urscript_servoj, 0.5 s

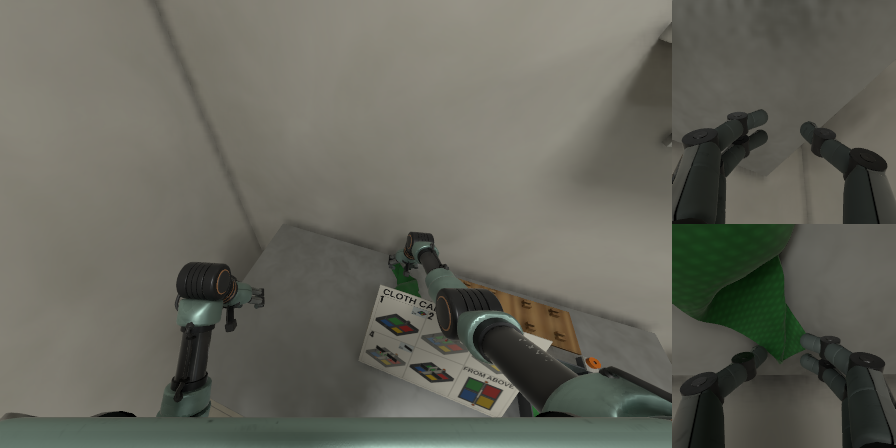R joints 37 4 31 6 -56 -82, 618 -268 832, 20 3 -98, 21 97 7, 32, tips 0 -25 145, 12 24 147, -12 24 147. L joints -10 5 131 5 -109 -76, 382 250 1032, 21 0 -98, -17 98 -4, 32, tips 0 25 145, 12 -24 146, -12 -24 147. Torso joints 896. Base. Head 0 49. Camera 132 0 1655, 66 0 -75, 0 -100 0
servoj([0.6495, 0.0613, 0.5375, 0.1015, -0.9859, -1.4282]) # right
rq_move(189) # right
set_thumb([0.000, -0.025, 0.145]) # right
set_index([0.012, 0.024, 0.147]) # right
set_middle([-0.012, 0.024, 0.147]) # right
servoj([-0.1721, 0.0876, 2.2851, 0.0855, -1.9001, -1.3315]) # left
rq_move(190) # left
set_thumb([0.000, 0.025, 0.145]) # left
set_index([0.012, -0.024, 0.146]) # left
set_middle([-0.012, -0.024, 0.147]) # left
set_torso([0.896])
set_base([0.000, 0.000, 0.0000])
set_head([0.0002, 0.8487])

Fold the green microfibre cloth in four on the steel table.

servoj([0.6570, 0.0575, 0.4658, 0.0952, -0.8849, -1.4312]) # right
set_thumb([0.000, -0.026, 0.146]) # right
